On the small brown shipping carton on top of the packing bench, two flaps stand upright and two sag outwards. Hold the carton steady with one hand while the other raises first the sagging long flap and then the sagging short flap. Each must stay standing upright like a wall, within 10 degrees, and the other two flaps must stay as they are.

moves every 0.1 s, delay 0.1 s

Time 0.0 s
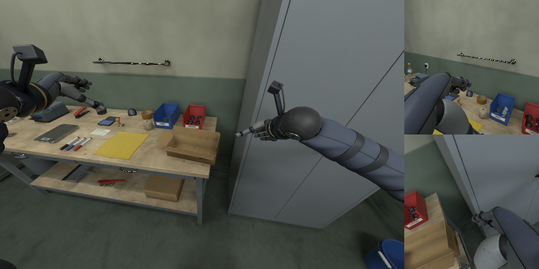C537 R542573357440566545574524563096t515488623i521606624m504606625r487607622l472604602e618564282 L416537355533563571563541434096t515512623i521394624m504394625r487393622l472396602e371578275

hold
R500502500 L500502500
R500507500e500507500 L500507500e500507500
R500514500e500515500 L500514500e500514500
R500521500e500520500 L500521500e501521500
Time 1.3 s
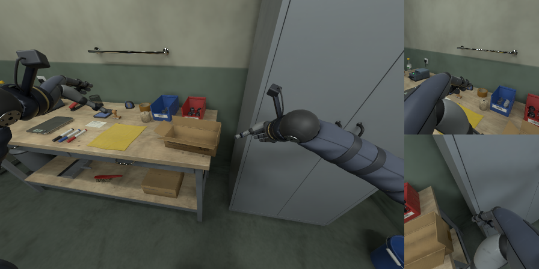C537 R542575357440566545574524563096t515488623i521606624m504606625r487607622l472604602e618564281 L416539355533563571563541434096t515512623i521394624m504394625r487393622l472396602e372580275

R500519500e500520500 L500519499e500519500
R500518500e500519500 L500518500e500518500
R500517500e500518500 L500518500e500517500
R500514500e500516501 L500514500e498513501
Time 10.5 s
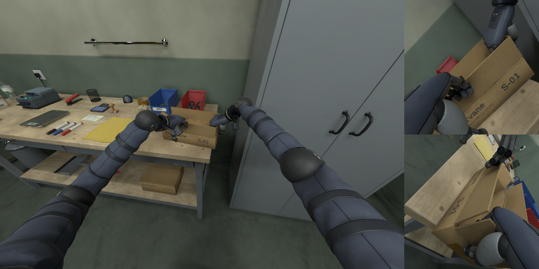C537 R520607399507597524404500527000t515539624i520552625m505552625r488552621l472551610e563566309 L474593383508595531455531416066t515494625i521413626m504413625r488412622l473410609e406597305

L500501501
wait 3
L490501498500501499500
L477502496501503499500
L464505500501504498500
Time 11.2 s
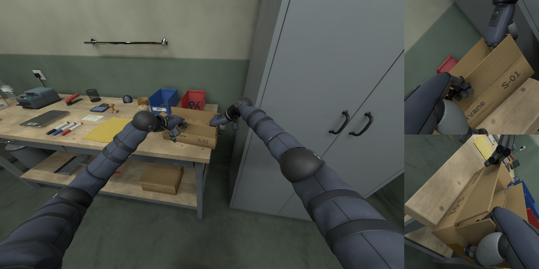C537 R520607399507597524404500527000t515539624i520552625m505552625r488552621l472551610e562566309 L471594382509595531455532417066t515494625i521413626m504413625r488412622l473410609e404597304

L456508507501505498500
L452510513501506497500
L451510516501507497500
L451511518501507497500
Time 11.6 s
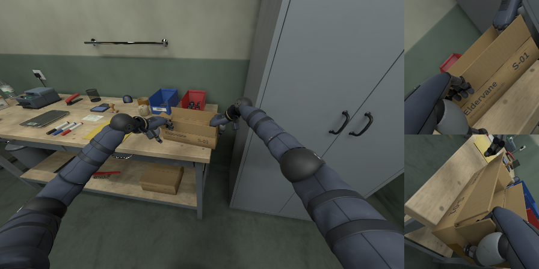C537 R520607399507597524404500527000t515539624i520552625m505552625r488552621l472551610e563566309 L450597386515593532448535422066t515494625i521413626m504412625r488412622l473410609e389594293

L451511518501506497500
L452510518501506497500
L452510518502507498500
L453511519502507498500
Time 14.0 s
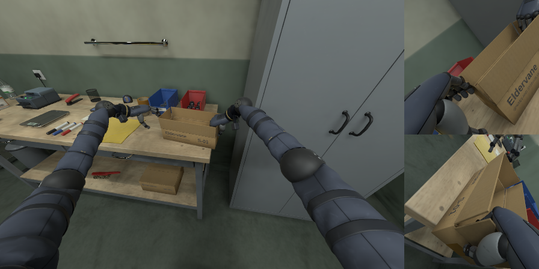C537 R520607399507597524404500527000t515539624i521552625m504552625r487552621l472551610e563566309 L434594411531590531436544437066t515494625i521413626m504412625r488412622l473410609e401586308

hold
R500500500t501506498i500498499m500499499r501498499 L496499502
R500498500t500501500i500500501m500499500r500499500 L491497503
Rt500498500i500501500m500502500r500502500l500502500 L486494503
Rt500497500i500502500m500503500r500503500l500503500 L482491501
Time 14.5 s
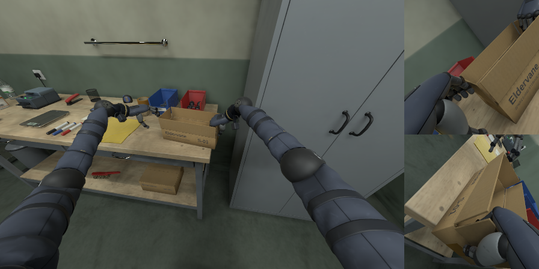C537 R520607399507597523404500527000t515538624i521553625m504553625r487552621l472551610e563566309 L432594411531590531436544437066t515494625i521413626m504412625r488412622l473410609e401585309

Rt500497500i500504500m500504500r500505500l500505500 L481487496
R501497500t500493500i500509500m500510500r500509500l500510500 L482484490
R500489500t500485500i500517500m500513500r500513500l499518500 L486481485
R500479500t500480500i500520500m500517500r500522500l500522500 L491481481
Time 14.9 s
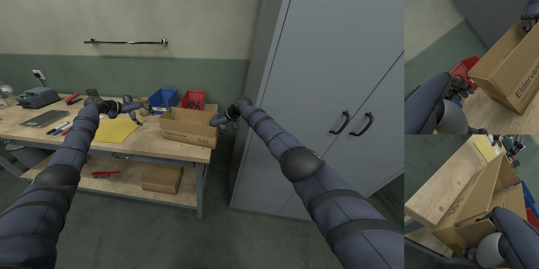C537 R520606399507597523404500527009t515534624i521557625m504558625r487558621l472557610e563565309 L424589410531590531436544437066t515494625i521413626m504412625r488412622l473410609e398582308

R499468499501500499500t500485500i500516500m500516500l500515500 L494481478e481498484
R500459498502500499500i500509500l501511499 L496481477
R500454499503500499500 L497481477
R501454498503500499500 L498482478
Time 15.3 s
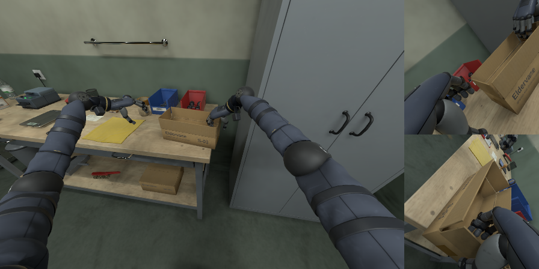C537 R520591399508596526404501527049t515515624i521579625m504578625r487579621l472580609e564557310 L421580400531590531436544437066t515494625i521413626m504412625r488412622l473410609e389581300

R502457490502500499500 L498485482
R504461480 L498487485
R507471469 L499490488
R509479461 L500492490
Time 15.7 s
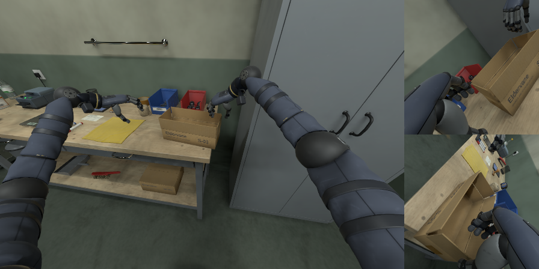C537 R521573393509595528404501527050t515514624i521579625m504579625r487580621l473582609e574553308 L420573392531590531436544437066t515494625i521413626m504412625r488412622l473410609e385580296

R510485459
R509487461
R507490468e523507491
R504493477
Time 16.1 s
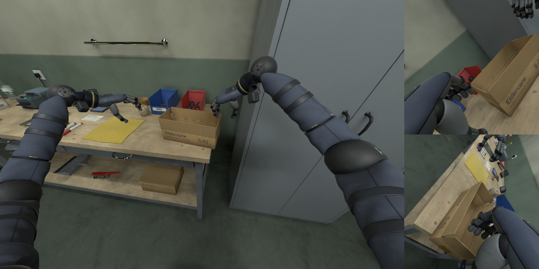C537 R524567378509595529404501527050t515514624i521579625m504579625r487580621l473582609e586555305 L420572391531590531436544437066t515494625i521413626m504412625r488412622l473410609e384580295

R502497488
hold
R500500500
hold
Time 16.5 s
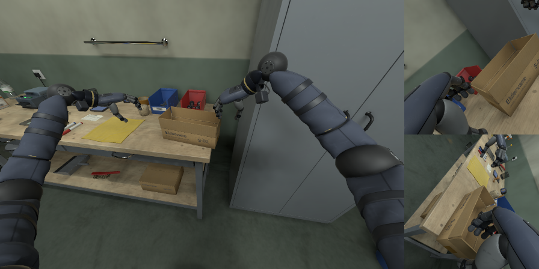C537 R526564372509596528404501527050t515514624i521579625m504579625r487580621l473582609e590556303 L420571391531590531436544437066t515494625i521413626m504412625r488412622l473410609e384579296

hold
hold
hold
hold
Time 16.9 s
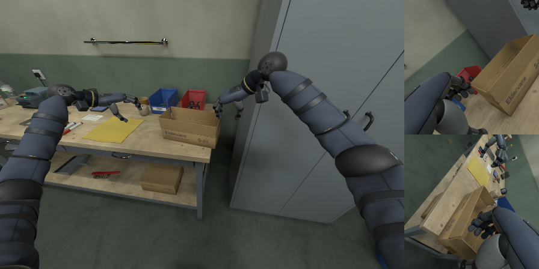C537 R526564372509596528404501527050t515514624i521579625m504579625r487580621l473582609e590556303 L420571391531590531436544437066t515494625i521413626m504412625r488412622l473410609e384579296

hold
hold
hold
hold
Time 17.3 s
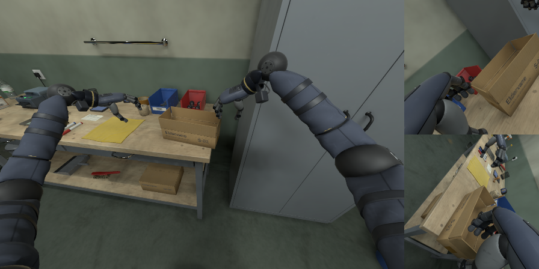C537 R526564372509596528404501527050t515514624i521579625m504579625r487580621l473582609e590556303 L420571391531590531436544437066t515494625i521413626m504412625r488412622l473410609e384579296

done
